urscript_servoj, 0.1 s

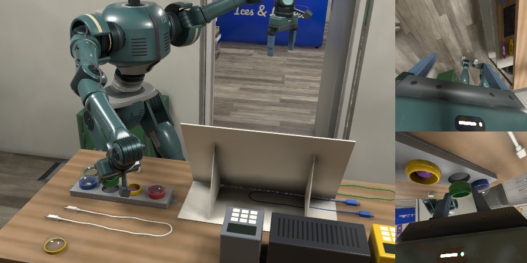R joints 82 33 -118 26 -62 115 1, 453 -419 840, -69 13 -71, -18 -98 0, 50. L joints 126 45 -113 82 -66 97 -147, 500 290 1095, 0 0 -100, 0 -100 0, 110. Torso joints 351. Base. Camera 1387 -964 1492, -65 62 -43, 69 73 1
servoj([1.4394, 0.5695, -2.0674, 0.4582, -1.0825, 2.0030, 0.0204]) # right
rq_move(140) # right
servoj([2.2025, 0.7906, -1.9711, 1.4295, -1.1551, 1.7007, -2.5626]) # left
rq_move(0) # left
set_torso([0.351])
set_base([0.000, 0.000, 0.0000])

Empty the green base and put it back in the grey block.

servoj([1.4276, 0.5584, -2.0684, 0.4322, -1.0871, 1.9974, 0.0092]) # right
rq_move(144) # right
set_base([0.000, 0.000, 0.0001])
